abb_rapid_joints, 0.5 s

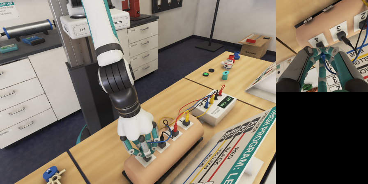R joints 11 63 73 19 34 -46, 749 -84 146, 22 14 -96, 91 33 26, 8, tips 0 -11 147, 13 -1 148, 6 11 148, -6 10 147, -10 -2 146. Torso joints 861. Base. Camera 1012 -244 581, -71 40 -58, 52 85 -6
MoveAbsJ [10.8,63.1,72.7,18.8,34.3,-46.1], vmax, fine, tool0;
g_MoveTo 7.9;
Set_thumb [0.0,-11.5,147.4];
Set_index [13.1,-0.6,147.7];
Set_middle [6.4,11.0,148.4];
Set_ring [-6.1,10.0,147.2];
Set_little [-10.5,-1.7,145.8];
Set_torso [861.0];
Set_base [0.0,0.0,0.0];

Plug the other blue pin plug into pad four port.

MoveAbsJ [10.9,64.1,72.0,18.9,34.1,-46.3], vmax, fine, tool0;
g_MoveTo 0.0;
Set_thumb [0.0,7.4,137.7];
Set_index [3.9,-1.3,143.7];
Set_middle [2.1,2.2,143.7];
Set_ring [-2.9,0.4,142.1];
Set_little [-2.5,0.4,141.3];
Set_base [-0.1,-0.2,0.0];
